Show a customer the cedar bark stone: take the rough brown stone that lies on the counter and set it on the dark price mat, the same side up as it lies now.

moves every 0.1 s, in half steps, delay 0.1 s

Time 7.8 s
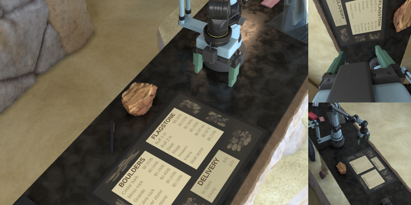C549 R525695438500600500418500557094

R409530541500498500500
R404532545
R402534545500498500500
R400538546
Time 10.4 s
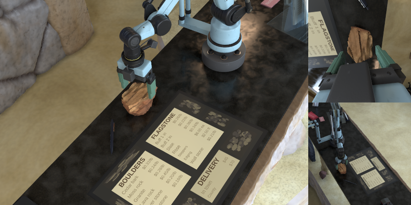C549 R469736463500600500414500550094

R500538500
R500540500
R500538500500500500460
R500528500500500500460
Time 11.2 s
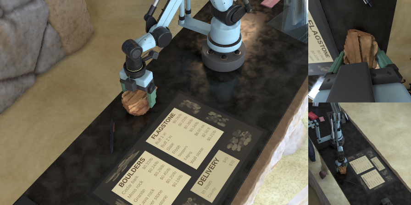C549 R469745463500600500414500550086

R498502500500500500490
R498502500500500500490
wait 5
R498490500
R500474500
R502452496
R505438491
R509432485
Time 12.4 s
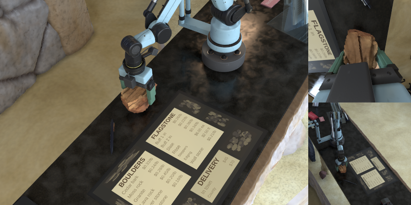C549 R469738463500600500414500551086

R510442483
R507464487
R503484494
hold
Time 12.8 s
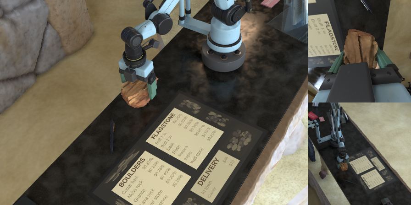C549 R471731460500600500414500551086

hold
hold
R508494483
R519494464
R534492438
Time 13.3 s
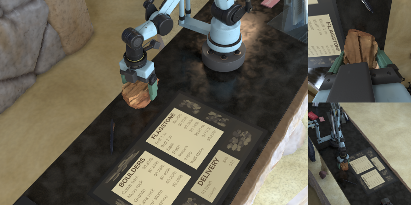C549 R472731458500600500414500550086

R545492421
R552492409
R553492405
R553492403
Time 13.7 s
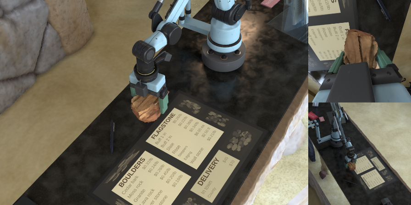C549 R482731440500600500414500551086

R553492405
R555492402
R555494404
R553506405
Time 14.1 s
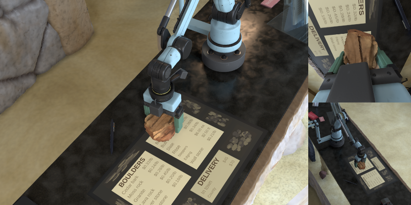C549 R492730423500600500414500551086

R548520413
R538536432
R526544453
R512540477
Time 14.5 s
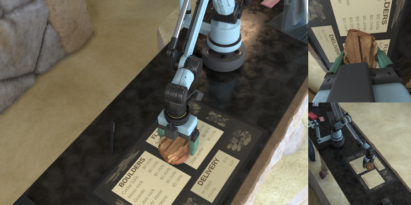C549 R500736407500600500414500551086

R505530489
R502522498
R500516498
R500506500
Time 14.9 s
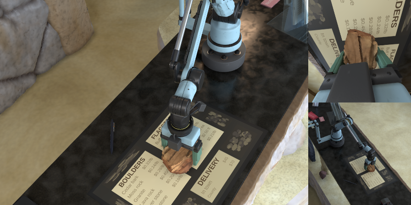C549 R502744405500600500414500550086

hold
hold
R500494500
hold
hold
hold
R500500500500500500510
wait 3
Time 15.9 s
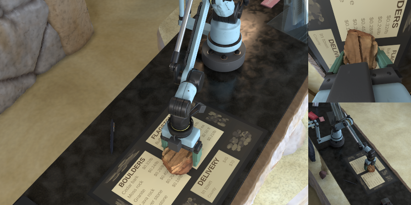C549 R502744405500600500414500550086

hold
hold
R500494500
R500480500
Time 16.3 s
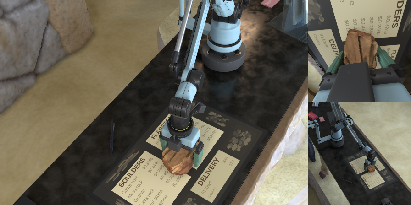C549 R502744405500600500414500550094

R500460500
R500434500
R500414500
R500404500
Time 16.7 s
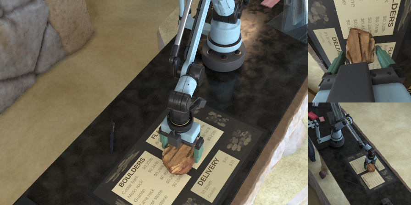C549 R502737405500600500414500550094

R500408500
R500426500
R500452500
R500476500
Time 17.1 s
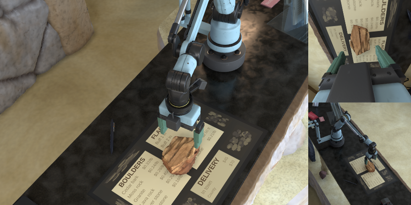C549 R502719405500600500414500550094

hold
hold
hold
hold
